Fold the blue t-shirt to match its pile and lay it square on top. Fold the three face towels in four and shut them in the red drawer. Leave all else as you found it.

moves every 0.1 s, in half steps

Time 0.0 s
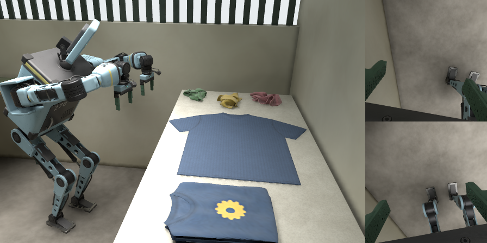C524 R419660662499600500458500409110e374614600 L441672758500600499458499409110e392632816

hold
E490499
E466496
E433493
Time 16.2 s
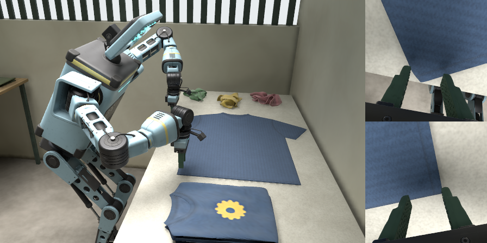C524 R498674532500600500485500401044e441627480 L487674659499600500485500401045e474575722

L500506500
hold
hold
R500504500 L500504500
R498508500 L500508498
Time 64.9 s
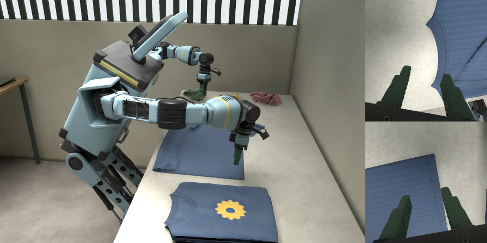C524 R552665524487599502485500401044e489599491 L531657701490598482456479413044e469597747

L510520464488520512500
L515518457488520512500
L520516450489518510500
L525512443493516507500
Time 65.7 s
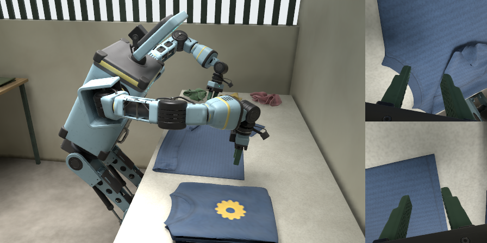C524 R552665524486599502485500401044e489599491 L542663676473593476440464428044e496581727

L545502430504498497500
L547500430503494495500
L550500433505492495500
L551502439507488493500
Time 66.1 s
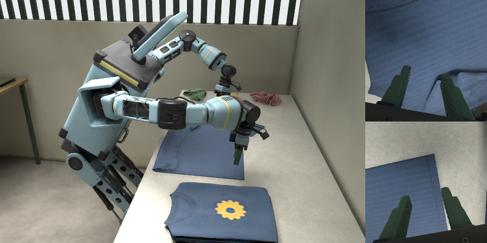C524 R552665524486599502485500401044e489599491 L551664661476595478442468425044e508579714

L552502443507484491500
L552500447506482489500
L554498455508480489500
L554496461508480487500e523514466
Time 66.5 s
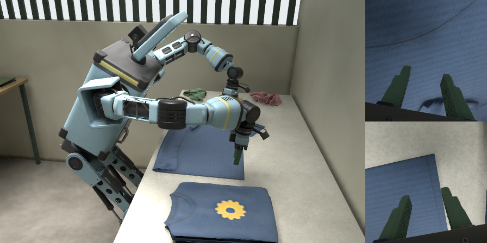C524 R552665524486599502485500401044e489599491 L563664649485597481451476416044e515577701

L553494465508480485500
L552492473508480485500
L553488477508482485500
L550488484506482485500
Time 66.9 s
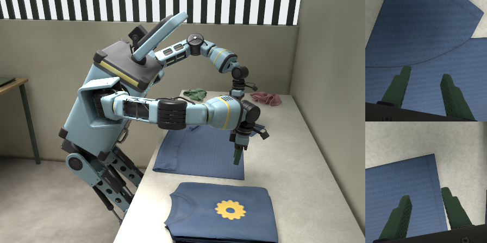C524 R552665524487599502485500401044e489599491 L572663643496599485460485410044e518581696

L547486488506482485500
L545484491506484485500
L543482493506486485500e510526496
L540480496506486485500e508524497
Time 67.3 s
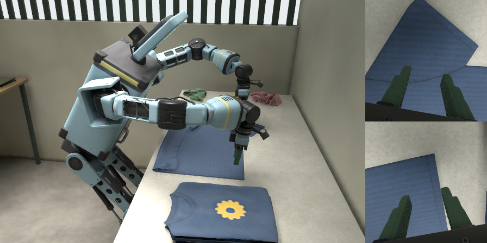C524 R552665524486599502485500401044e489599491 L583659640508599489471492405044e521587695

L536480498504488485500e508520497
L531484501504490487500e506522499
L527482502504492489500e504518497
L522488500503494491500e504518497
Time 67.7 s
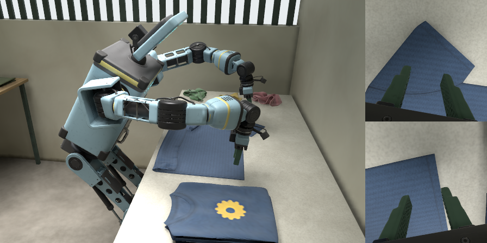C524 R552665524486599502485500401044e489599491 L590655640519598494479498402044e522592694

L520486499503494491500e507544505
L514490500501496494500e505536505
L509496505501496496500e500504500
L506494501e500494498
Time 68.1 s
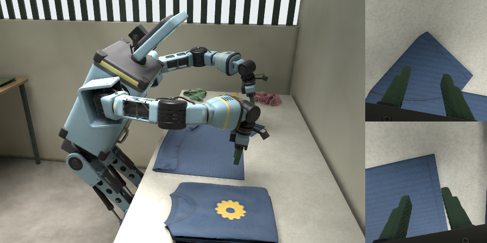C524 R552665524487599502485500401044e489599491 L594653640524597496483500402044e523597695

Le502502498
hold
hold
hold
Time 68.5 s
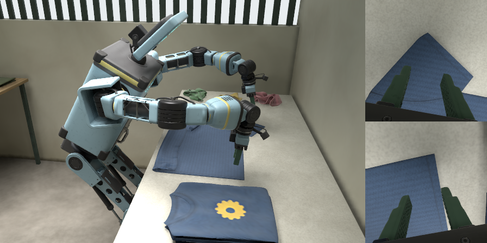C524 R552665524486599502485500401044e489599491 L594653640524597496483501402044e523597694

B502500500
B512500500
B524500500
B529500500
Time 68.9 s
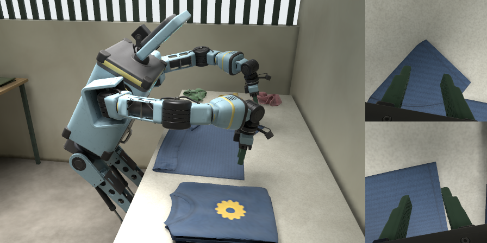C524 R558665523487599502485500401044e494599491 L600652639524597496483501402044e528597694

B522500501
hold
hold
hold
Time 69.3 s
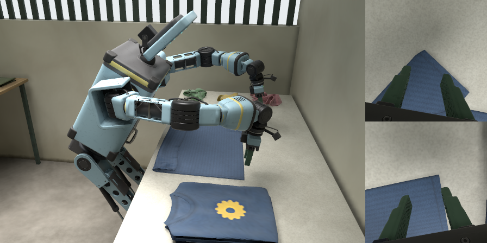C524 R562665523487599502485500401044e500599490 L604652639524597496483501402044e534597693

hold
hold
hold
hold
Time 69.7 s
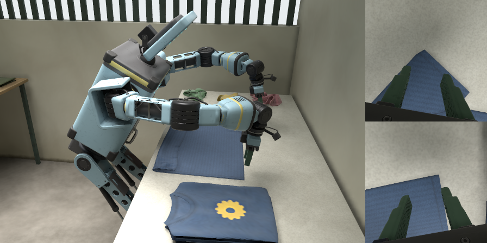C524 R562665523486599502485500401044e500599490 L604653639524597496483501402044e533597693

R496504501500500502500 L495506509499500496500
R494512501501500504500 L497518519499500494500
R490518504501500506500 L496526525496498490500
R488518504501500508500 L496528523496498488500
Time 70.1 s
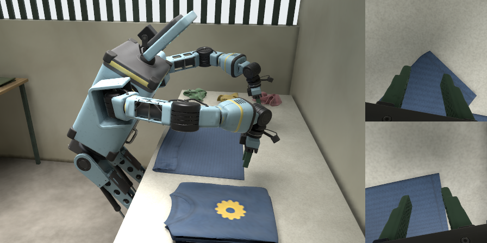C524 R560668523483599502485500401044e500600490 L603657643529596495484500401044e532598698

R488520504502500510500 L498534512498498488500
R488522504501500508500 L502540500498498488500
R488526504501500508500 L507548483498500490500
R488524504501500506500 L510550472499502492500
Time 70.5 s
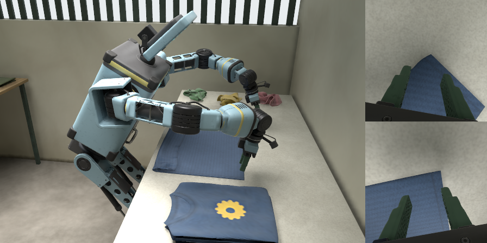C524 R558673524477597503485500401044e501603491 L604666641537593494485500401044e531601701

R490526504501500506500 L510550472499500492500
R494526501 L509548482499500494500
R496526503500500502500 L507544491e505530491
R500524500 L504538497500500498500e503528495
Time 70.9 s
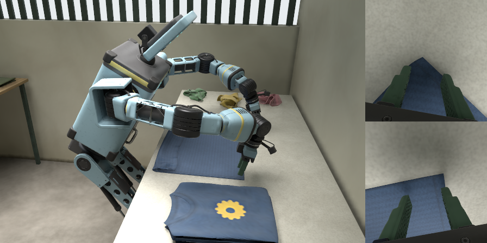C524 R557678525475597504485500401044e502606492 L606675638540592494484500401044e533607697

R500524500 L502532500e500516498
R500518500 L502526500
R500510500 L500516500
hold
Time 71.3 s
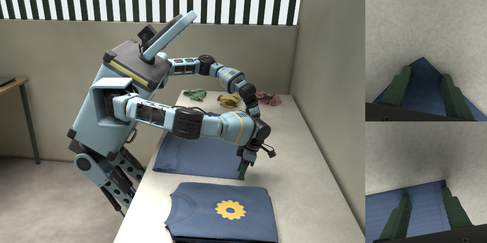C524 R557682525475597504485500401044e502608492 L606680638540591494485500401044e533610696

hold
hold
R500502500
L500502500
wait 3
R500502500
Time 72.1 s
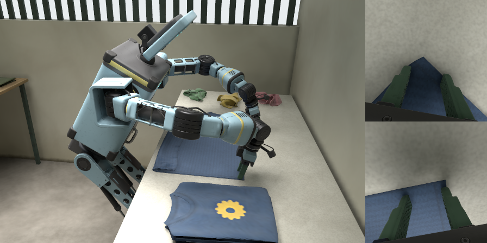C524 R557682525475597504485500401044e502608492 L606681638540591494485500401044e533610697

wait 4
R500502500
hold
hold
hold
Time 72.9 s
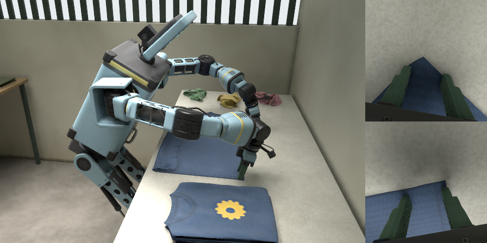C524 R557682525475597504485500401044e502608492 L606681638540591494485500401044e533610697

R500502502500500500497 L500502500500500500497
R501502504
R501502506500500500497 L500502500500500500497
R501502506 L502502498
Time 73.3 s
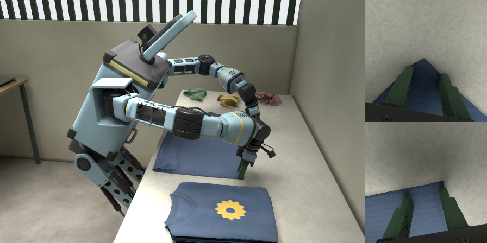C524 R557682525475597504485500401038e503608492 L606681638540591494485500401039e533610697

R501500506500500500497 L502502498500500500497
R501500506
R503502506500500500497 L500502498500500500497
R503502504
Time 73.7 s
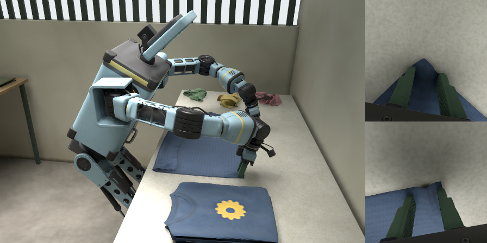C524 R557682527475597503485499401032e503609493 L606681637540591493485499401033e533610696

R501500504500500500497 L500502498502500500497
R501502504
R500502502502500500497 L502502500500502500497
L502502500
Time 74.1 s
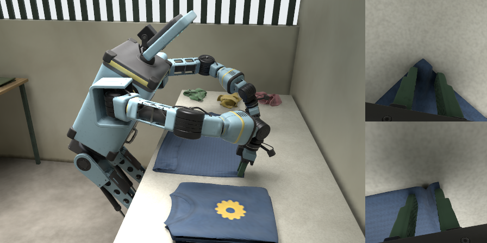C524 R557682527475597504485500401026e503609493 L606681637541591494485500401027e533610696

R500502500500500502497 L500502500500500502497
hold
R500502500500500500497 L502502500500500500497
hold
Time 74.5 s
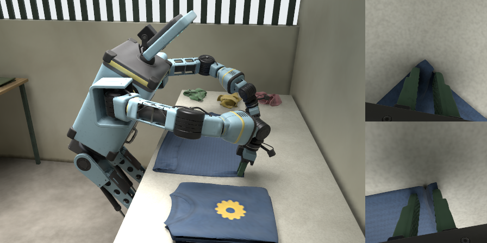C524 R557682527474597504485500401020e503609494 L606681637540591493484500401021e533610696

R500502500500500500497 L500502500500500500497
hold
R502502500500500500491 L502502500500500500491
R502502502500500500491 L502502500500500500491
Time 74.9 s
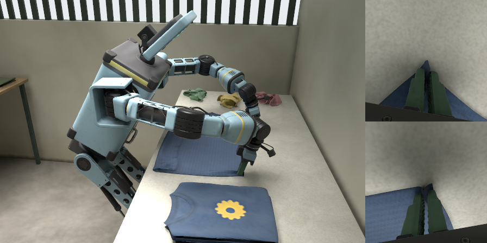C524 R557682527474597504485500401007e503609494 L606681637540591493484500401007e533610696

R501502504500500500495 L500502500500500500495
hold
hold
R500502502
R501502504 L502502500
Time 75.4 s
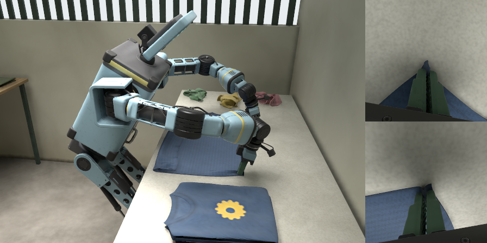C524 R557682528474597504485500401004e504609494 L606681637540591493484500401004e533610696

hold
hold
hold
R500496500499500496500 L498490500
